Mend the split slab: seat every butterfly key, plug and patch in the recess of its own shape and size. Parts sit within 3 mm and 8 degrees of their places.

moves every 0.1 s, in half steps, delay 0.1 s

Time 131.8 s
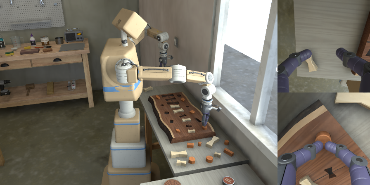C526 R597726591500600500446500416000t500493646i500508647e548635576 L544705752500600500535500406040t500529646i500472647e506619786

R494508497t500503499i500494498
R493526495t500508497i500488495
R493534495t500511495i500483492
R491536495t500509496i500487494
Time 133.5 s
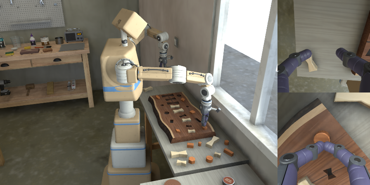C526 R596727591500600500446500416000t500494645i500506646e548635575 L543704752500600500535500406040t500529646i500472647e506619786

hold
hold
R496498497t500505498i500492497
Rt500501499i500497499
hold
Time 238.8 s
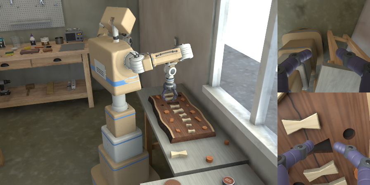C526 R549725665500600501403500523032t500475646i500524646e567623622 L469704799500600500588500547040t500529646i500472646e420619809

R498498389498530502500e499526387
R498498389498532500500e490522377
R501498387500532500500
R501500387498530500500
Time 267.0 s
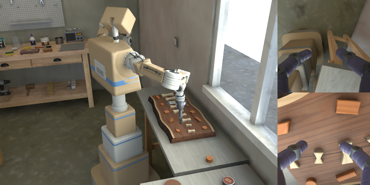C526 R563725598507600500517499599054t500465646i500535647e534636555 L469704799500600500588500547040t500529646i500472646e420619809

R540498395497516495500e448506468
R540498395497516495500
R542496393497516495500
R542496393497516495500
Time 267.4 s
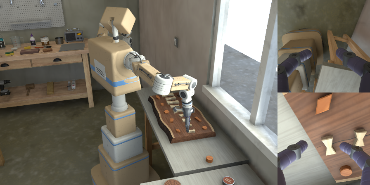C526 R570725579508600498526500597054t500465646i500535647e526637551 L469704799500600500588500547040t500529646i500472646e420619809

R542498395497516495500
R542498397497516493500 L498498500
R542496395497516493500e508502503
R544496393497516495500e521502511
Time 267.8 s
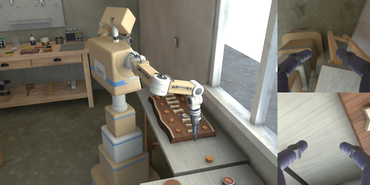C526 R579725554511599496538500592054t500465646i500535647e523637549 L469704799500600500588500547040t500529646i500472646e420619809

R544498397497516495500
R543502399497516495500
R535516414497516495500
R528528433497516495500
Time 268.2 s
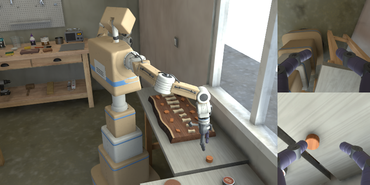C526 R587727534512599494548499588054t500465646i500535647e531636554 L469704799500600500588500547040t500529646i500472646e420619809

R521534457497512495500
R513530478496508497500
R505518493
hold
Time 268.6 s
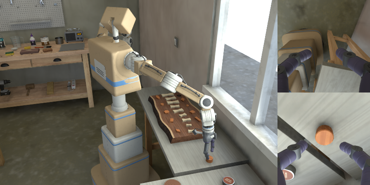C526 R590733527512599492554500584054t500465646i500535647e538638558 L469704799500600500588500547040t500529646i500472646e420619809

hold
hold
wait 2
R499496504
hold
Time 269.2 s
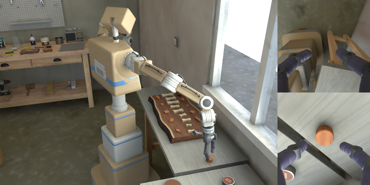C526 R590733527513599491554500584054t500465646i500535647e538638558 L469704799500600500588500547040t500529646i500472646e420619809

hold
hold
R496512501500502498500t500504500i500495500
R493528503500506498500
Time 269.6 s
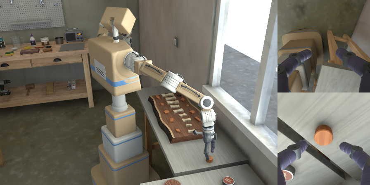C526 R590734528513599492554500584052t500465646i500534647e538638558 L469704799500600500588500547040t500529646i500472646e420619809

R493530503t500504500i500495500
R496520501t500504500i500495500
R496508501t500504500i500495500
Rt500504500i500495500
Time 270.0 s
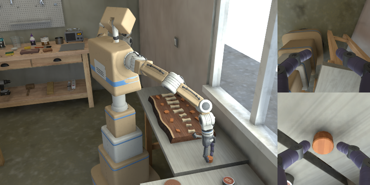C526 R590740528513599491556500583041t500471646i500528647e539640559 L469704799500600500588500547040t500529646i500472646e420619809

R496496499500500500500t500504500i500495500
Rt500504500i500495500
R498496502t500504500i500495500
R498494502t500507498i500488496
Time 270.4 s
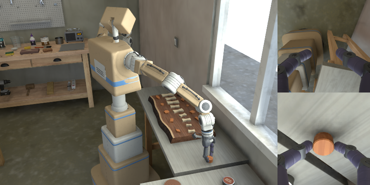C526 R590740528513599491556500583034t500474646i500524647e540640559 L469704799500600500588500547040t500529646i500472646e420619809

R498476500t500522491i500467484
R498454502t500535482i500451468
R495430518500496500500t500538479i500449464
R492420537500494500500t500538479i500449464
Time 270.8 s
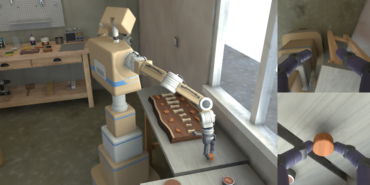C526 R590732529513599491555500583029t500476645i500522646e536637557 L469704799500600500588500547040t500529646i500472646e420619809

R490434567500492500500i500448464
R488456595500490500500t500537480e466490481 Le500500500
R486480611500492502500
R485492615500492502500
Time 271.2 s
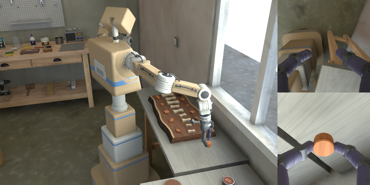C526 R588723546514599492550500586029t500477645i500522646e528635552 L469704799500600500588500547040t500529646i500472646e420619809

R487498615502494500500
R485498615502494500500
R483498615502492500500
R485498615502492500500
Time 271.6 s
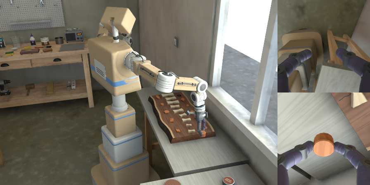C526 R586723569515599492546500589029t500477645i500522646e531635553 L469704799500600500588500547040t500529646i500472646e420619809

R485498615502494500500
R487498617502494500500
R485496613502492502500
R485496615502492502500e566496556
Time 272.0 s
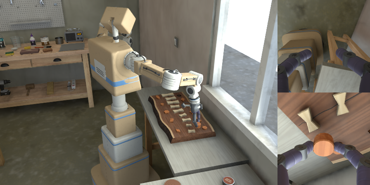C526 R583723593515599493542500591029t500477645i500522646e541635560 L469704799500600500588500547040t500529646i500472646e420619809

R485498613500492500500e569494565
R487498613500494500500e570490575
R486498611502494500500e565490582
R485496615502492500500e563482596
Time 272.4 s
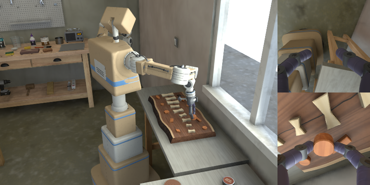C526 R581723616515599494537500593029t500477645i500522646e555633575 L469704799500600500588500547040t500529646i500472646e420619809

R485496615502492500500e555482605
R485496613502494500500e548476612
R485498613500494500500e540482613
R488496611500492500500e529488616
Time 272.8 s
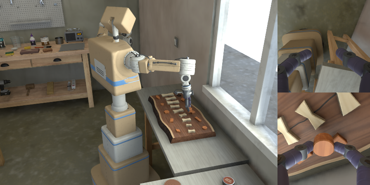C526 R578723640515599494533500594029t500477645i500522646e565629597 L469704799500600500588500547040t500529646i500472646e420619809

R487496613502492500500
R487498613502492500500
R486498611502494500500
R485498613500492500500e490490620
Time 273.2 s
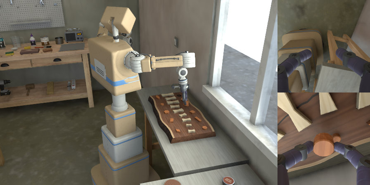C526 R576723663515599495528500596029t500477645i500522646e567629620 L469704799500600500588500547040t500529646i500472646e420619809

R485496613500492500500e483488617
R488496611500492500500e476496608
R488496609502494500500e469506603
R486500607502494498500e461512601
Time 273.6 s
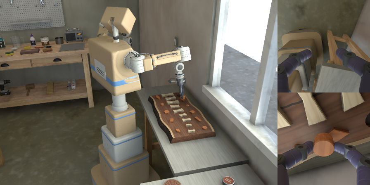C526 R573723687515599495523501597029t500477645i500522646e562628643 L469705799500600500588500547040t500529646i500472646e420619809

R488498595502494498500e456512591
R490502581502494498500
R493502560502494500500
R494500542
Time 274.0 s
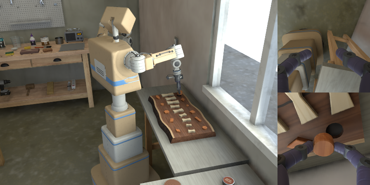C526 R572723705515599497519501598029t500477645i500522646e554630659 L469705799500600500588500547040t500529646i500472646e420619809

R497500522
hold
hold
hold
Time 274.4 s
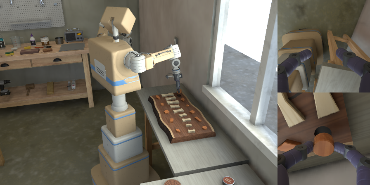C526 R571724708515599497518500598029t500477645i500522646e552631662 L469704799500600500588500547040t500529646i500472646e420619809

R499496496500500498500
R499500496
R499512496
R499524494
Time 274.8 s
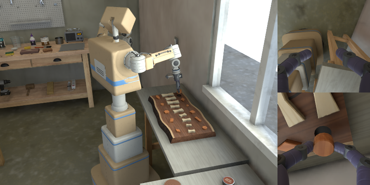C526 R571725708516599497518500598029t500477645i500522646e552632662 L469704799500600500588500547040t500529646i500472646e420619809

R499526494
R499522494
R497518495
R499516496
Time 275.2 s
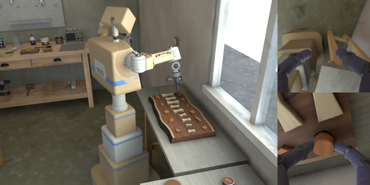C526 R571730707516599497518500598029t500477645i500522646e551636662 L469704799500600500588500547040t500529646i500472646e420619809

R499520496
R499528494
R499526492
hold
